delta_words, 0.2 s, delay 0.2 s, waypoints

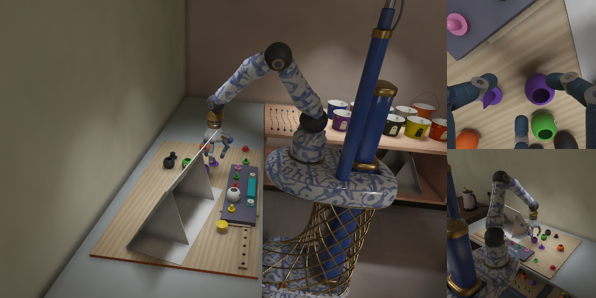R -7 684 1205, 1 100 0, -95 1 -32, 63, tips 0 -40 146, 35 20 146, -34 20 146. Base. Camera 787, 3 47 88, 100 -6 0

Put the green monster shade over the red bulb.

R left 86 down 6 away 35 tipaway 1 cw 25 open 1t500500500i500501500m500500500 B500500500
